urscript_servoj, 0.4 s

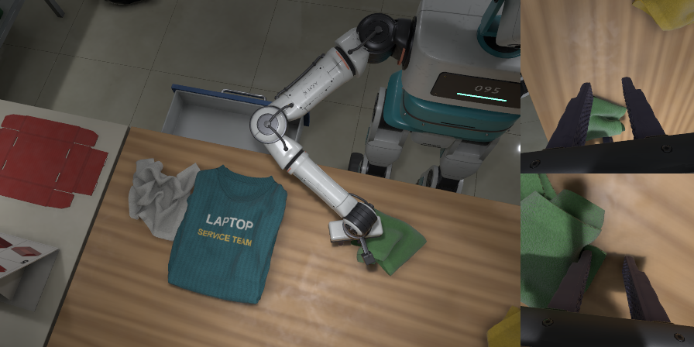R joints 73 44 -95 103 -106 77 42, 432 -200 817, 0 0 -100, 33 -94 0, 42. L joints 116 65 -107 130 98 -69 -22, 396 189 1033, 22 -26 -94, 98 10 20, 39. Torso joints 396. Base. Camera 692 -266 2072, -30 -17 -94, -23 97 -10
servoj([1.2813, 0.7740, -1.6651, 1.7975, -1.8452, 1.3374, 0.7328]) # right
rq_move(172) # right
servoj([2.0231, 1.1343, -1.8647, 2.2620, 1.7120, -1.2070, -0.3869]) # left
rq_move(177) # left
set_torso([0.396])
set_base([0.000, 0.000, 0.0000])

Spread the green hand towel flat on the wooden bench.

servoj([1.2953, 0.7810, -1.6691, 1.8136, -1.8378, 1.3381, 0.5881]) # right
servoj([2.0230, 1.1344, -1.8647, 2.2613, 1.7124, -1.2071, -0.3877]) # left
set_base([0.000, 0.000, -0.0001])
